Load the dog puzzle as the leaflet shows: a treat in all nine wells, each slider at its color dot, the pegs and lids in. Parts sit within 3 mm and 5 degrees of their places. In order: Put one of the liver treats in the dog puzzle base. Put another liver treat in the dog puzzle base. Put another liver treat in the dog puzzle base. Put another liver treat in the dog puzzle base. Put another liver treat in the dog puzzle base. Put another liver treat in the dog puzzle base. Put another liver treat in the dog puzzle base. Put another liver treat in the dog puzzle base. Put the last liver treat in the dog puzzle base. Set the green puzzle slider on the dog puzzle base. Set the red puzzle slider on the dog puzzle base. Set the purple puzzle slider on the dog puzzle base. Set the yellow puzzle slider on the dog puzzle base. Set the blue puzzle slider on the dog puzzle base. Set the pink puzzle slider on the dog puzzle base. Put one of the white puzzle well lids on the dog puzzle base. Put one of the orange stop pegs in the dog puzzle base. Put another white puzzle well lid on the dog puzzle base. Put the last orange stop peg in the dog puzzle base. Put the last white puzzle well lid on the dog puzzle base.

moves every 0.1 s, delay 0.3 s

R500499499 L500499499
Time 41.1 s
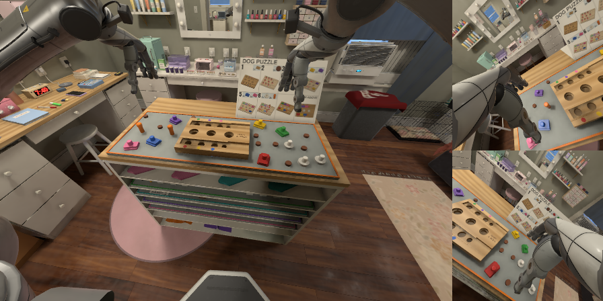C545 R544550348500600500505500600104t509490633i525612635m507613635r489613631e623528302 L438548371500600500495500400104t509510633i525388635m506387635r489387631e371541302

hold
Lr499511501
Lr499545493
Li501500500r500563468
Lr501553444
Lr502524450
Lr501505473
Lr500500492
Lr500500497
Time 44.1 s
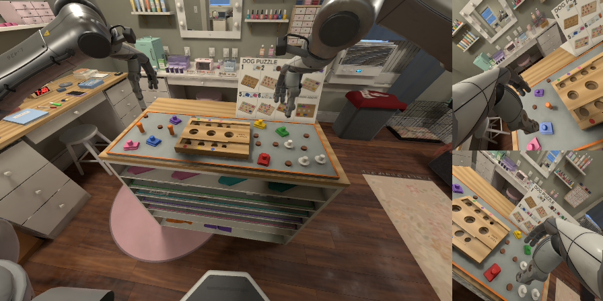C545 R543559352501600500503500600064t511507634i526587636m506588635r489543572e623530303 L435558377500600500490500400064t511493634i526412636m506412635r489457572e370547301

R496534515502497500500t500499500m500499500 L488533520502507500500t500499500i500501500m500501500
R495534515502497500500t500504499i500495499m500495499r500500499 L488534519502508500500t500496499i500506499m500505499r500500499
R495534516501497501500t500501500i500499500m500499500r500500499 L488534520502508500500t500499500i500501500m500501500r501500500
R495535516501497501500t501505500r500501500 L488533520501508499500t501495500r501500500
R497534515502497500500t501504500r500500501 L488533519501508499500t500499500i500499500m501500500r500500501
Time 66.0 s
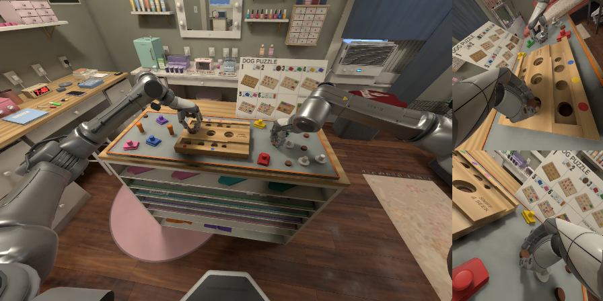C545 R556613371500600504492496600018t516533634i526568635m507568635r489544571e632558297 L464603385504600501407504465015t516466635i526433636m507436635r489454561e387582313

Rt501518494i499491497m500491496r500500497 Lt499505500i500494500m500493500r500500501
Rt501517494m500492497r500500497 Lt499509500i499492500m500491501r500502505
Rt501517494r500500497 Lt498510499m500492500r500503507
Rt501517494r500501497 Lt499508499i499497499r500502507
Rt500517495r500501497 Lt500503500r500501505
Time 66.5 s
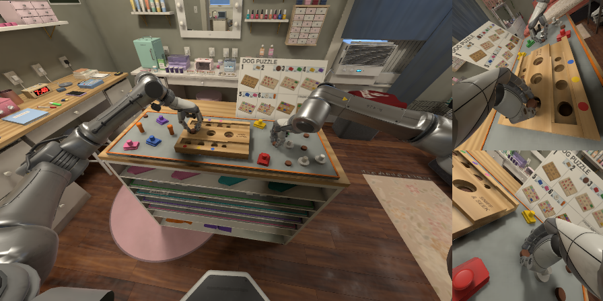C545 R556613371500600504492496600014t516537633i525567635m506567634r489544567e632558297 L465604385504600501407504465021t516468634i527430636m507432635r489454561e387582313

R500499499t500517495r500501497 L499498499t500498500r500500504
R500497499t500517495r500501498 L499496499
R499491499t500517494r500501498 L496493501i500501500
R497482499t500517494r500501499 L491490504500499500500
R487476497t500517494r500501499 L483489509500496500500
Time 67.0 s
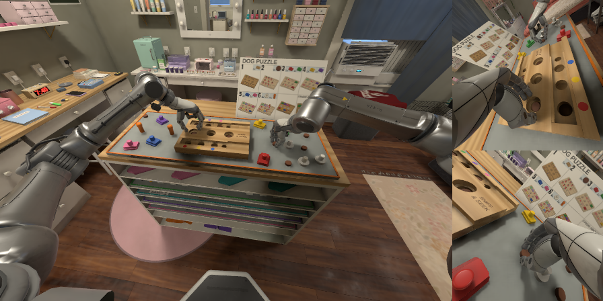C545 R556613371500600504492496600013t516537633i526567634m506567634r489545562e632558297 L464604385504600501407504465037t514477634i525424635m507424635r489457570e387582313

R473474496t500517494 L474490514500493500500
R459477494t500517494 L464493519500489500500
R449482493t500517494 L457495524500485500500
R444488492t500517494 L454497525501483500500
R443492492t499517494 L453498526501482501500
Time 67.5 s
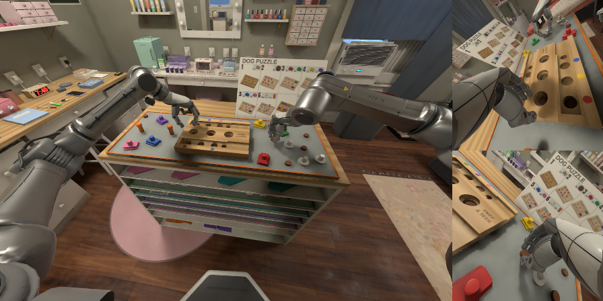C545 R552606370499600504492495600013t516537634i526567634m506567634r489546560e629555300 L459600388504600501408504461034t514475634i525425635m507424635r489457571e385579312

R443494492t499516494 L454499526501482501500
R443494492t499517494 L455499526501482501500
R444495492t499517494 L454498526501481501500
R445496492t499516494e449503522 L454498526501481501500
R450499493t499516494 L454499526501481501500
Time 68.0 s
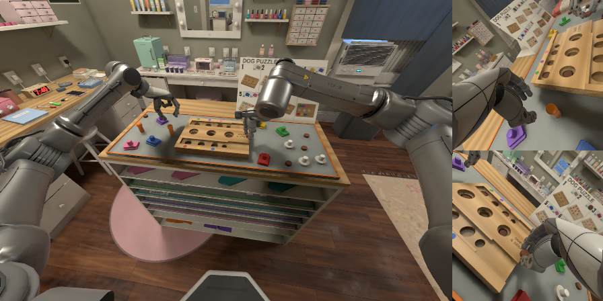C545 R522598367500600504492496600013t516537634i526567634m506567634r489546560e609552316 L434598403503600502424504435034t514475634i525425635m507424635r489457571e382576310

R459502494t499516494 L455500526501482501500
R471505495t499516494 L457502525501482501500
R484507496t499516494 L459505524501483501500
R493508498t499516494 L464509521501487501500
R498506499t498516494 L473513515501491501500
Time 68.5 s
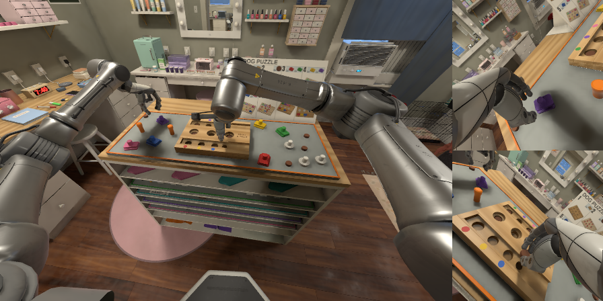C545 R495598364500600504492496600013t516537633i526567634m506567634r489546560e584552327 L410599417503600503450504413034t514475634i525425635m507424635r489457571e383572311

R501504499t498516494 L483515510501495502500
R501501498500500501500t498516494 L493514504
Rt498516494 L500510500
Rt498516494 L501506498
Rt498516494 L501503498
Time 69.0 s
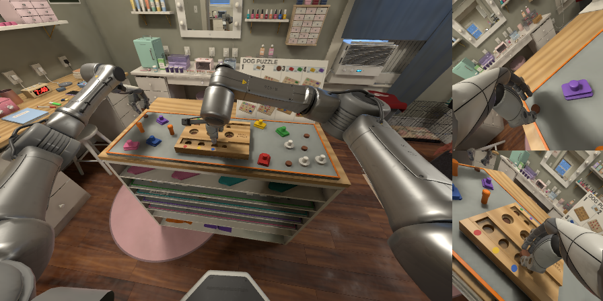C545 R490602363500600504492496600013t516537633i526567634m506567634r489546560e580554328 L392605427502600503469503405034t514475634i525425635m507424635r489457571e388570316

Rt498516495 L501501499
Rt498516495
Rt498516495
Rt498517494i498491498m500491497
R501499499t498517494
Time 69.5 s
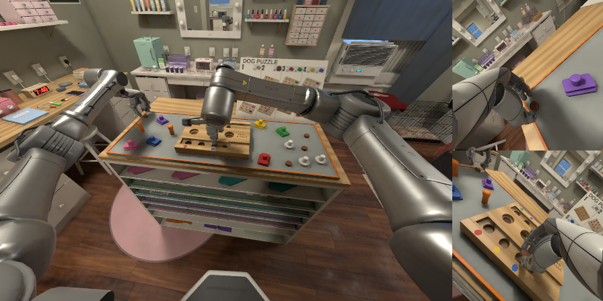C545 R490602363499600504492496600013t516537633i526567634m506567634r489546560e580554328 L392609428501600504469504405034t514475634i525425635m507424635r489457571e389572316

Rt498517494
R503499499t498518494 L502498497
Rt497518494
Rt497518494
Rt497518494
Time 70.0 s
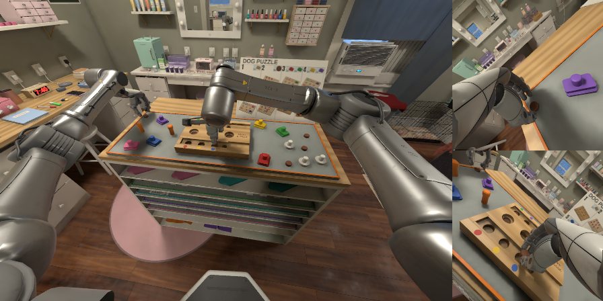C545 R490602363499600504492496600013t516537634i526567635m506566635r489546560e580554328 L392609428501600504469504405034t514475634i525425635m507424635r489457571e389572316

Rt497518494
Rt497518494
R500501500t497518493 L503501499
R500502500t497518493 L504504499500499499500m500501500
R501503500t497517494 L503508498t501496500i500504500m500505500
R501503499t497513496i499493498m500493497 L501510498t501493500i500507500m500508500
R501503499t499504499i500498499m500498499 L501508498t502490500i500510500m500510500
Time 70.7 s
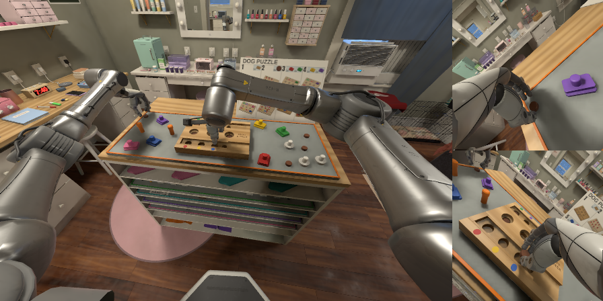C545 R490602363499600504492496600013t516537634i526567635m506567635r489546560e580554328 L392609428501600504469504405034t514475634i525425635m507424635r489457571e389572316

Rt500499500i500501500m500501500 L501504498t501491500i500509500m500504500
R501500498 L501501498t500498500i500504500m500505500
Ri500501500m500501500 Li500499500m500502499
Rt500500499i500501500m500501500 Lt500492497i499503498m500506497r500500498
Rt500498500i500503500m500503500 Lt501484495i499507498m499509496r500500497
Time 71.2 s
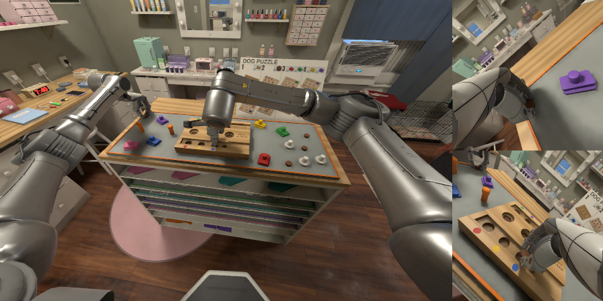C545 R490604363499600504492496600016t516536634i526568635m507567635r489546560e580555328 L393613428502600504470504405018t516467634i525434635m507433635r489457571e389574316

Rt499492500i499507500m500507500r500499503 Lt502481494i499508497m499510496
Rt499491500i500507500m500507500r500499506 Lt501482494i499508498r500500497
Ri500504500m500504500r500499506 Lt501482494m500510496r500500497
Rt500497500r500499506 Lt501482494r500500497
Rr500499505 Lt501482494r500499497
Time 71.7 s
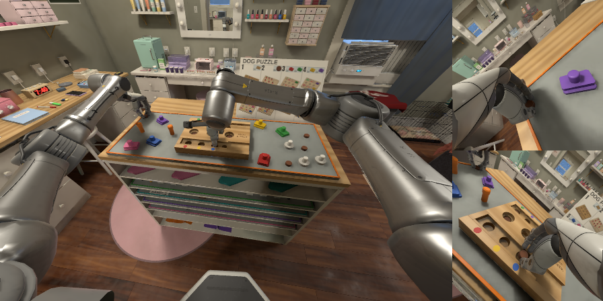C545 R490604363499600504492496600023t516532634i526572635m506572635r489546561e580556328 L393613428502600503470504405014t516466633i525436634m506434635r489457569e389575316

R503498499r500498504 L502497499t501482494r500499497
R505496499 L502494498t501482494r500499497
R512495500 L504486497t500486496i499506498m500509497r500499497
R520494499r500500501 L507479493t500489497i499504498m500508497
R532495499 L516474485501501500500t500489497r500499498e487495492
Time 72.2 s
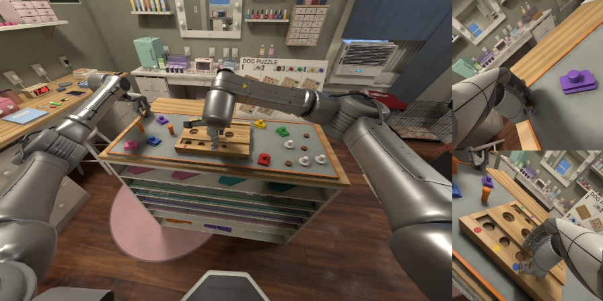C545 R490604363499600504492496600034t514525634i526576635m507576635r489544569e580555328 L393613428502600504470504405013t516465633i526437635m507435635r489456564e389574316

R543496499 L526474476500502500500t500487496r500499499
R551497499e547502483 L536480468500502500500t500485495i499505498m499509496
R556498500e548502478 L542486463500502500500t501483494i499507498m499510496r500499500
R558500501e550501475 L545492461499503500500t501482494
R558499500e549499471 L545494461499503499500t501482494m500511495
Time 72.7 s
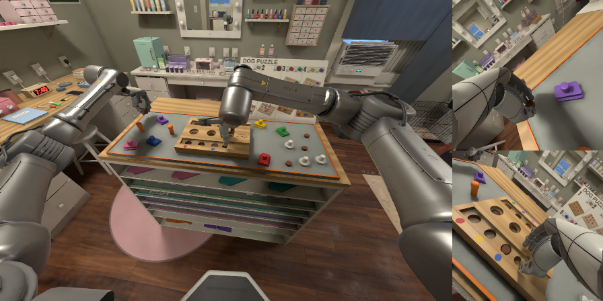C545 R503602363499600504492496600034t514525634i526576635m507576635r489543572e593554324 L399603422501600504469504405014t516466633i525437634m507434635r489454560e383573311

R558500500e547499469 L545497461499503499500t501482494i498508497
R557498500e544497467 L545494461499503499500t501482494
R557500500500500499500e540498464 L545497460499503499500t501482494
R558499500e537496463 L545496461499503499500t501482494
R558500500 L545496461499503499500t501482494
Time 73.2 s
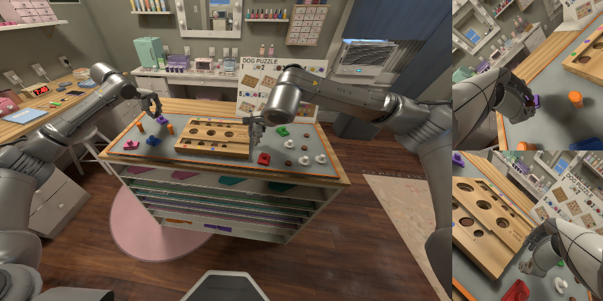C545 R532601364499600504492495600034t514525634i526576635m507576635r489543572e619553310 L421599403501600505465505406013t516465633i526437634m507434635r489453560e374577302

R557500500499500500500 L545497461498503500500t501482494
R556501501 L544497462499503500500t500482494
R554503500 L543499463499503500500t500482494
R547506500 L537501468t500482494
R537508500 L530504474t500482494i499507498
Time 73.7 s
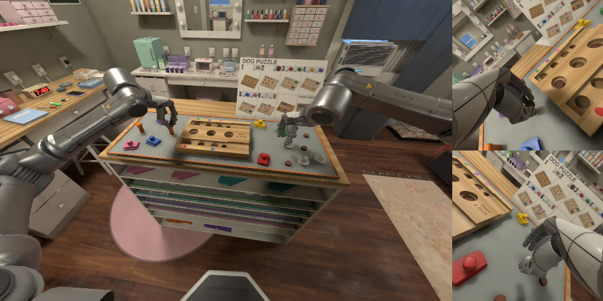C545 R562601364500600504492496600034t514525634i526576635m507576635r489543572e638551289 L444597383501600505461505408013t516465633i525437634m507435635r489453560e373581300

R522511500 L519508483499501499500t500482494
R510511499 L510509491t500482494
R503509499 L503508496t500485495i498505498m499510496
R501505499 L500506498t500488497i499504499m499508497
R499502499 Lt500488497
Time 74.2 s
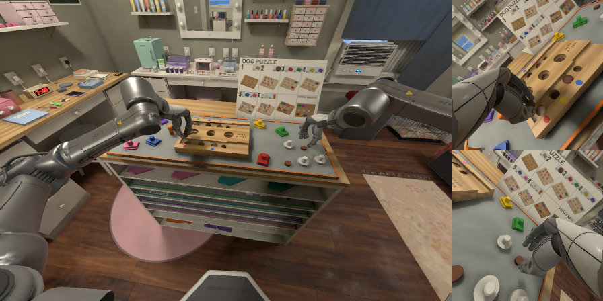C545 R584605365499600504492496600034t514525634i526576635m507576635r489543572e646549275 L461599369502600504458505409013t516465633i526437635m507435635r489453560e378585304

Lt499488497
R499499499 Lt500488496
Lt500488496
Lt499488496
Lt499488496
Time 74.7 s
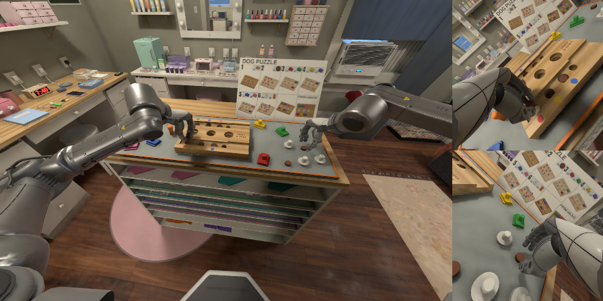C545 R585608365500600504492496600034t514525634i526576635m507576635r489543572e647550274 L462602368502600504458504409014t516466634i526437635m506434635r489453560e378587303

R499499499 L498499500t499488496
R498499499 L498500500t499488497
Lt499488497
Lt499488497
L499499499t499488496
Lt499488496
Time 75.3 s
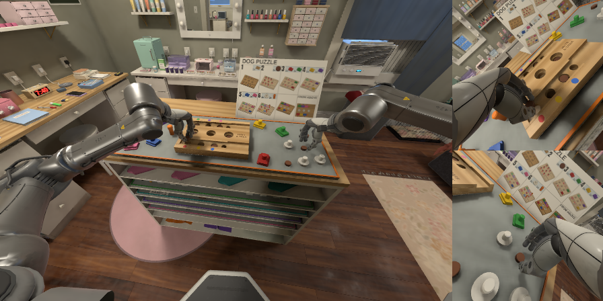C545 R585608365500600504492496600034t514525634i526576635m507576635r489543572e647551274 L462602368502600504458504409014t516466633i526437635m506434635r489453560e378587303

R499500498 L499500499t499488496
R499503498 L499501498t499488497
R499507498t500502500i500497500m500497500 L499503498t499488497
R499510498t501506500i500493500m500493500 L500503499t499488497
R499510498t501509501i500490500m500490500 L500503499t499494498i499502499m500504498
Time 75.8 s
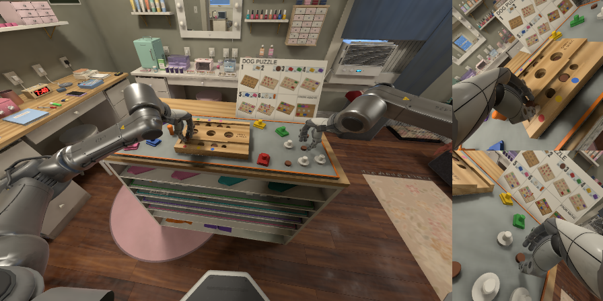C545 R585608365500600504492496600034t514525634i526576635m507576635r489543572e647551274 L461602368502600504458504409014t516466634i526437635m506435635r489453560e378587303

R500507499t502510501m500495500 L500502499t500500499i500499500m500501500
R499503499t500503500i500495500m500495500 Lm500499500
R500502499t500503499i500499500m500498500 L499500499t500501500i500499500
Rt501510496i499495498m500495498r500500498 Li500499500m500499500
Rt502518494i498491497m500492496r500500497 Lt500501500i500499500m500499500
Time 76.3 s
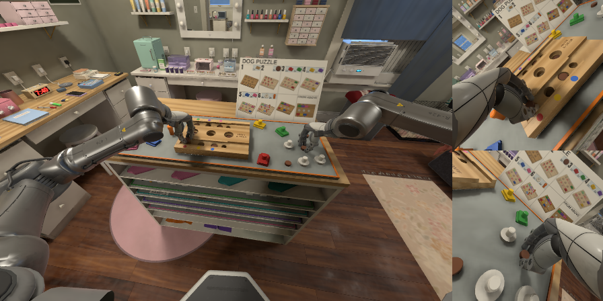C545 R584613364500600504492496600018t516532635i526567636m507567635r489543572e647552275 L461604368502600504458504409015t516467634i526437635m506434635r489453560e378588302

Rt502521493i498490497m500491496r500500497 Lt499504500i500495500m500495500
Rt502520493r500500497 Lt499508500i500490500m500491499r500502505
Rt502520494i498490497r500500497 Lt499506500r500501505
Rt501519494r500500497 Lm500496500r500501506
Rt501519494r500500497 Lt500499500r500501506
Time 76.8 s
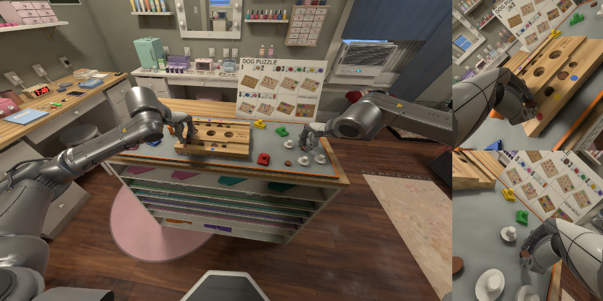C545 R585613364500600503492497600014t516535634i525565635m507565635r489543569e647553275 L461604368502600504458504409021t515469634i526434635m506431636r489453560e378588302

R499500500t501519493m499491496r500501497 L500498499i500499500m500499500r500502506
R499497500t501519493r500501497 L499496500t500495500i499502500m500502500r500501503
R498492500t501519493r500501497 L497493503t500500501i500500501m500501500r500501502
R496484499t501519493i499490496r500501498 L493491507500501500500t500498500i500501500
R489478500t501518494 L486489513500502500500t500501500m500501500
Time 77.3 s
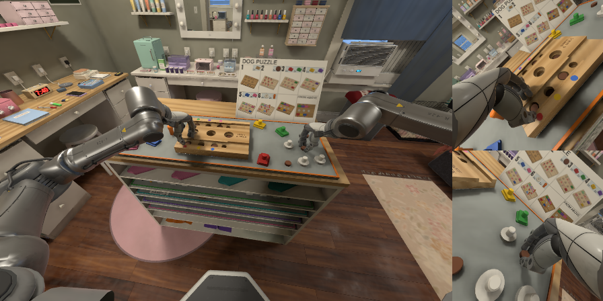C545 R585613364500600503492497600013t516535634i525565635m507565635r489544564e647553275 L461604368502600504458504409034t515474634i526425635m507424635r489456570e378588302

R476475503t501518494r500502499 L478489521500503500500
R462477506t501518494 L471492530500505500500
R451483507t501518494 L465496536501506500500
R445488508t501518494 L463497539501507500500
R443492508t500519494 L462497540501507500500
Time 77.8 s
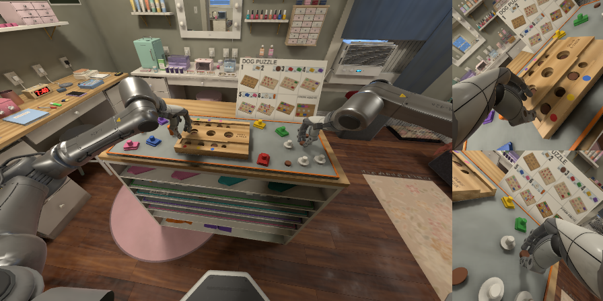C545 R581607365500600504492496600013t516536633i526565635m506565635r489545561e645550278 L457600373502600503456504410031t515472634i526426635m507425635r489457572e376584303

R444494508t500519494 L462497540501507500500
R444496508t500519494 L463498539501507500500
R444496508t500519494 L464499538501507500500
R444496508t500519494 L464500538501506500500
R444496508t500519494 L468502535501505501500
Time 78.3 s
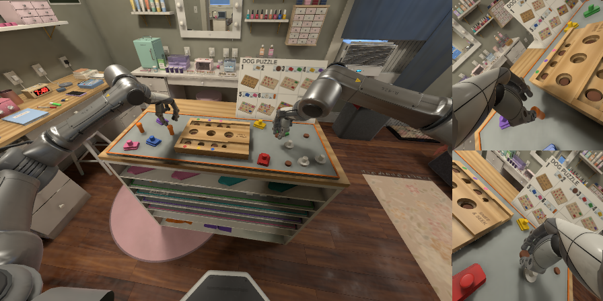C545 R555600369500600503492497600013t516535634i526565635m506565635r489547560e631552299 L439598392502600503446503416031t515473634i526426635m506426635r489457572e375578303

R444496508t500519494 L474505528501504501500
R445496508t500519494 L482507519
R445496508t500519494 L490508510
R445496508t500519493m500492497 L496508504501500501500
R447497507t500519493 L500506501
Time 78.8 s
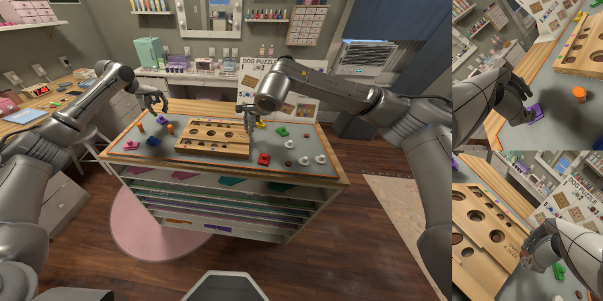C545 R523598375500600503492497600013t516535634i526565635m506565635r489547560e607553317 L420600413503600502436503423031t515473634i526426635m506426635r489457572e383572311

R452500506t500519493 L501503499
R460503506t500518493
R471505504t500518493m500491496e470507506
R483508502t500518493e482510503
R493509501t500518494
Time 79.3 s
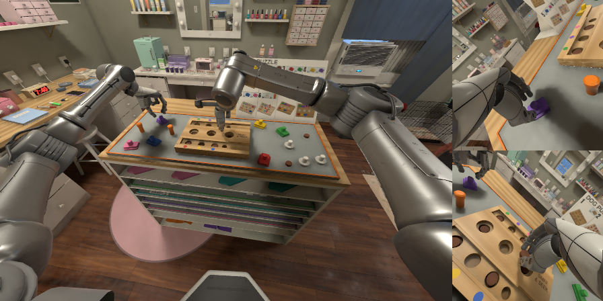C545 R494597379501600503492497600013t516536634i526565635m506565635r489547560e581551327 L417604417502600503435504424031t515473634i526426635m506426635r489457572e385573313

R499507500t500518494
R501504499t500518494
Rt500518494 L501499499
Rt500518494
Rt499518494
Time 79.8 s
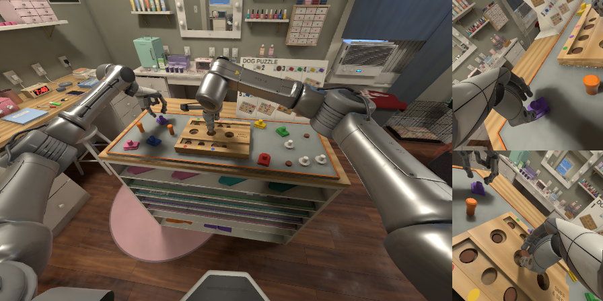C545 R485601381500600503492497600013t516536633i526565635m507565635r489547560e572553329 L417604417502600503435504424031t515473634i526426635m506426635r489457572e385573313

Rt499519494
Rt499519494
Rt499519494
R502499498t499519494 L503498498
R503499498t499519494
Rt499519494
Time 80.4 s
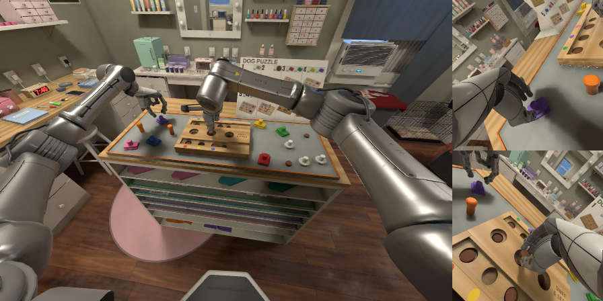C545 R485602381500600504492496600013t516535634i526565635m507565635r489547560e572554329 L417604417502600503435504424031t515473634i526426635m506426635r489457572e385573313

Rt499519493
Rt499519493
Rt499519493
R501500499t499518494
R501502499t499518494
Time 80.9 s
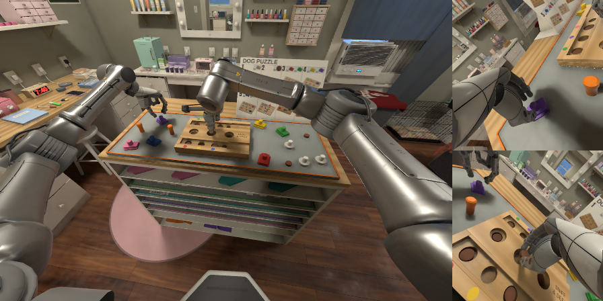C545 R486602381500600504492496600013t516535634i526565635m507565635r489547560e573554329 L418603417502600503435504424031t515473634i526426635m506426635r489457572e385573313

R501503499t499518494
R501503499t499515495i498492497m500493497
R501502499t500506498i499497499m500497499
R501501499t500499500i500501500m500501500
hold
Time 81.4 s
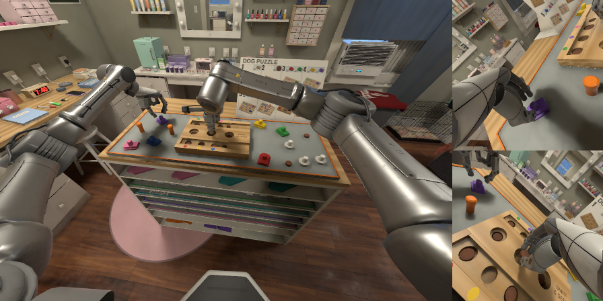C545 R486603381500600504492496600013t516536634i526565635m507565635r489547560e573554329 L418604417502600503435504424031t515473634i526426635m506426635r489457572e385573313

Ri500501500m500501500
Rt500500499i500501500m500501500
Rt500498500i500502500m500502500
Rt499494500i500507500m500507500r500499503
Rt499492500i499508500m500509500r500498506
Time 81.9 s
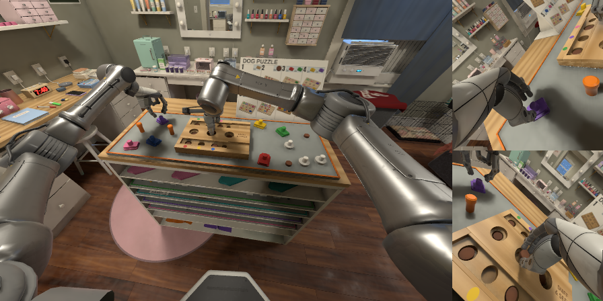C545 R486604381500600504492496600017t516533634i526567635m507567635r489547560e573555329 L418604417502600503435504424031t515473634i526426635m506426635r489457572e385573313

Rt499494500m500506500r500497507
Rr500498507
hold
R502498499r500500503
R505496499
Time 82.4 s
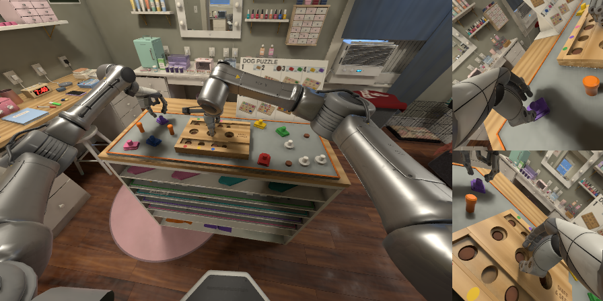C545 R486604381500600504492496600031t515527634i526574635m507575635r489545565e573555329 L418604417502600503435504424031t515473634i526426635m506426635r489457572e385573313

R512495499
R519495499
R531495500
R542496501500501500500
R552497501e543503489
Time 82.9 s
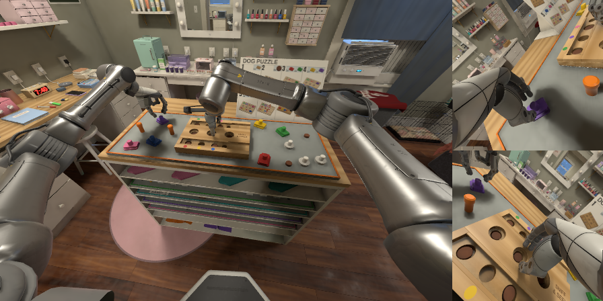C545 R488603381500600504492496600034t514525634i525576635m507576635r489543571e575554329 L418604416502600503435504424031t515473634i526426635m506426635r489457572e385573313

R557498502500502500500e545504485
R558499502500503500500e545504483
R558498501
R559501501499502500500
R559498502499503500500
